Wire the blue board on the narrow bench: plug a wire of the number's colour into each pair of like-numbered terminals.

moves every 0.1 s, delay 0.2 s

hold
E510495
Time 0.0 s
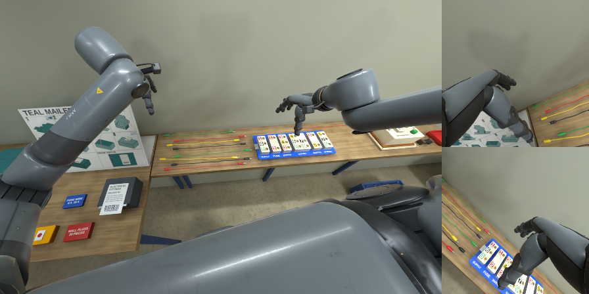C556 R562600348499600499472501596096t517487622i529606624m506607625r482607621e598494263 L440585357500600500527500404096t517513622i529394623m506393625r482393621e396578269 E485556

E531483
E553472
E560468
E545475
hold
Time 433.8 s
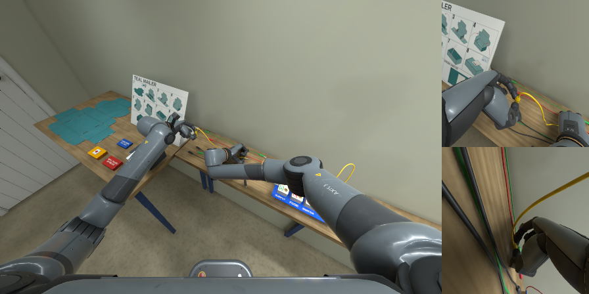C548 R532656371573568492530480593000t517537607i525558608m506544571r487540563e558588305 L472620377571570505523484404000t517464608i525444609m506455563r486456556e412609269 E500548

R501502498t502509496i499489494m500500497
R501496498499499501500t504517491i499482489m500500497r500501498 L500499500500499500500
R500487499t505523486i498477484 L500498499500498500500
R499479500500500504500t504522487i498478484m500501498r500501499 L502494495500494500500
R499476498501501508500t504519489i498481486m500501498r500501498 L503490491500488500500
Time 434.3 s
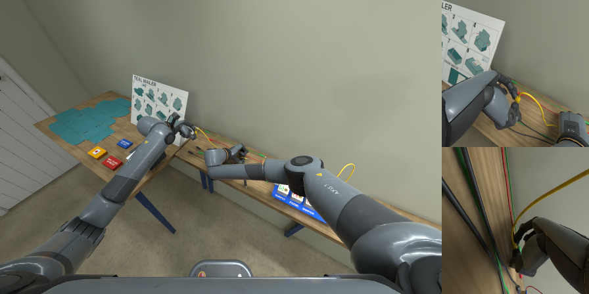C548 R532655370572569491529481594000t517537607i525558609m506544566r487540558e559587305 L472620377571570505523484404000t517464608i525444609m506455563r486456556e412609269 E500548

R498475497503502512500t504515492i499484489m500500497r500501498 L504487487500484500500
R497474496504502516500t505512494i499486491m500501498 L505484485500482500500t504485491i499512493
R495473496505502521500t505515492i499484489r500501499e532491497 L504486487500484500500t505482489i499514491
R495472496506502524500t505517490i499482487m500500501r500501500e534492494 L504488490500487500500t505480487i499517489
R494470496506503525500t505520488i499480485e533495491 L503490491500488500500
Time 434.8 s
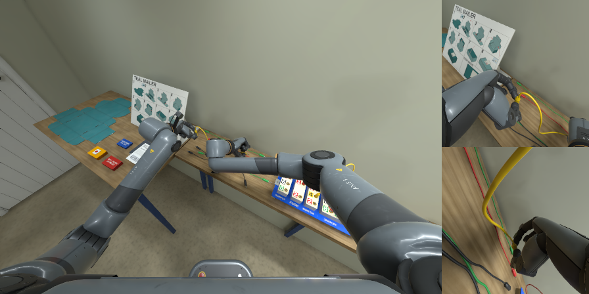C548 R530643369559581493534483593000t516537607i525557609m506545562r486542556e570583306 L473614373568570521544484412000t517464608i525444609m506455563r486456556e416613264 E500548

R494471495506503525500t505522486i498478482e531498489 L504491491500488500500t505483489i499514491
R495471495506502525500t506524484i498476480 L504491491500488500500t504486491i499511493m500500499
R495471495506502525500 L504489491500489500500
R495471495506502525500 L504489491500489500500
R495472494506503525500t506521488i498479484 L503490492500488500500m500500501
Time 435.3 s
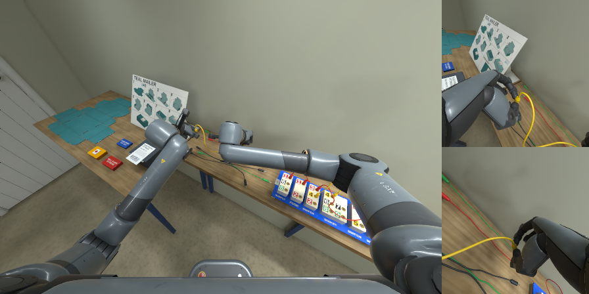C548 R526628367516599501543492590000t516537607i525557609m506545563r486543556e588581301 L474608368561570537564484425000t517464608i525443610m506455563r486456556e422617263 E500548

R495472495505503525500t505517491i498482487m500501498r500501499 L503491492500488500500
R494473495506502525500t505513493i499486490e521503480 L503490491500488500500
R494474495506502525500t504511494i499487491m500500499 L504490491500489500500
R494474494506502524500t504512494i499486491m500500501 L504490492500489500500
R495476495506502524500t503511494i499487491r500499501 L504490492500489500500
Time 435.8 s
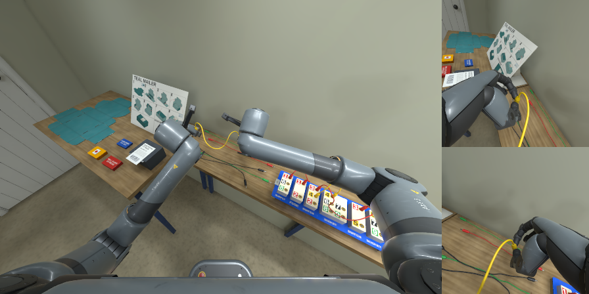C548 R521613364470595511549505587000t516537607i525557610m506546562r486544555e601583291 L476603364552569550579484440000t517464608i525443610m506455563r486456556e428618264 E500548

R495478496505502522500m500500501 L503491493500490501500e510498510
R496483497504501517500t504512494i499486491 L502493494499492501500e507498508
R496488497503501512500t503511495i499487492 L501495496499494500500e506498506
R498494498502501507500i499487491
R499498500 L500500500500499500500
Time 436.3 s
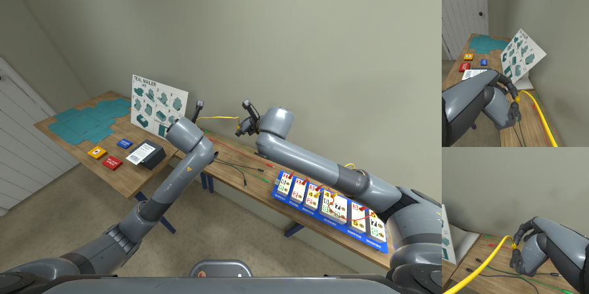C548 R517600362436574521547517587000t517536607i525557609m506546563r486543556e608587281 L477598360542569559588484456000t517464608i525443610m506455564r486456556e434618268 E500548

hold
L500500500
R500500500
hold
B500500496
